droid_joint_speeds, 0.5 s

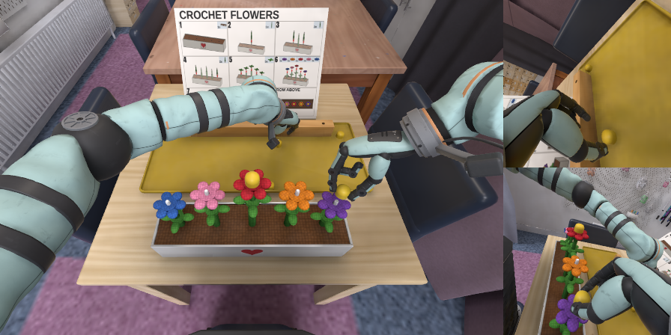R joints 57 79 -31 128 134 -74 26, 390 -148 933, -36 21 -91, 50 86 0, 8, tips 13 24 104, 13 53 106, 6 37 55. L joints 94 20 -79 60 83 -50 16, 648 -85 786, 19 12 -97, -50 87 1, 25, tips 13 -13 105, 13 -65 105, 6 -36 62. Torso joints 152. Base. Head 0 40. Camera 206 -2 1252, 58 0 -81, 0 -100 0

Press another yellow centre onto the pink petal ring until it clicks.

[-0.15, -0.05, 0.01, 0.00, -0.05, 0.09, -0.12, 1.00, 0.000, 0.000, 0.000, 0.000, 0.000, 0.000, 0.000, 0.000, 0.000, -0.09, -0.07, 0.00, -0.15, -0.03, 0.10, -0.13, 0.78, 0.000, -0.013, -0.001, 0.000, 0.008, -0.001, -0.001, 0.000, 0.000, 0.000, 0.000, 0.000, 0.000, 0.00, 0.00]
